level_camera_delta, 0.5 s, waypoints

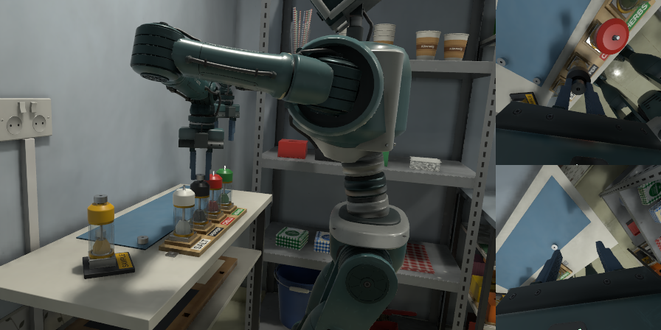R -81 163 1431, 0 100 0, 72 0 69, 65. L -112 213 1002, -1 100 1, 100 0 10, 25. Base. Camera 369, 1 18 98, 100 -5 0

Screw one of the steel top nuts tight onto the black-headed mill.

R500500500 L500501500500497500511 B500500500
